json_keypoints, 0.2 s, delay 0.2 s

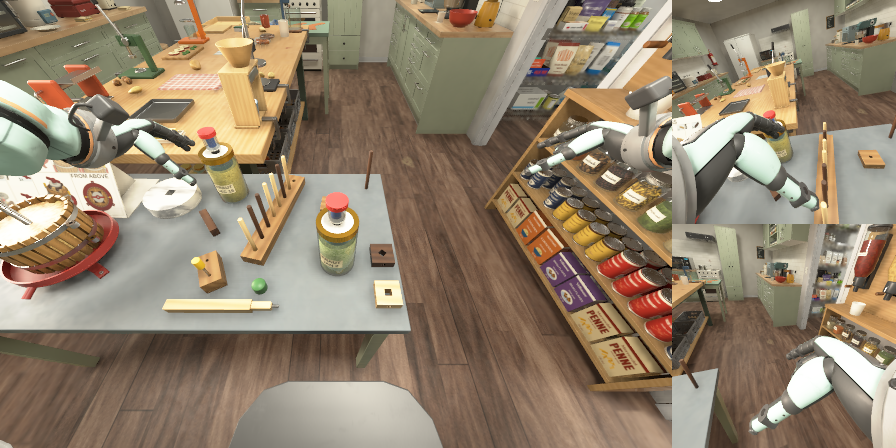R 488 -349 316, 41 49 -77, 77 -64 0, 60, tips 12 -10 103, 13 89 104, 6 36 62. L 482 254 312, 27 -46 -84, -92 -39 -8, 81, tips 13 11 103, 20 -90 104, 5 -90 105. Base. Head 0 42. Camera 153 0 541, 63 0 -77, 0 -100 0
{"right": {"points": [438.8, -408.8, 407.9, 457.4, -323.7, 316.1, 519.1, -375.3, 316.0], "thumb": [12.5, -10.3, 103.3], "index": [12.5, 89.2, 103.7], "middle": [5.5, 36.3, 62.1]}, "left": {"points": [449.3, 309.2, 413.1, 436.1, 234.1, 307.6, 528.2, 273.8, 315.8], "thumb": [12.5, 10.8, 102.9], "index": [19.7, -89.5, 104.1], "middle": [5.0, -90.1, 104.8]}, "base": [0.0, 0.0, 0.000], "head": [-0.001, 0.732]}

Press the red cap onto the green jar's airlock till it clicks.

{"right": {"points": [438.9, -408.8, 407.8, 457.4, -323.6, 315.9, 519.3, -375.4, 315.8], "thumb": [12.5, -10.7, 103.5], "index": [12.7, 88.6, 103.6], "middle": [5.5, 36.8, 61.6]}, "left": {"points": [440.5, 377.3, 408.8, 447.4, 288.8, 313.7, 527.6, 349.5, 316.2], "thumb": [12.9, 10.9, 103.2], "index": [19.7, -90.3, 103.5], "middle": [4.9, -89.9, 104.9]}, "head": [-0.003, 0.731]}
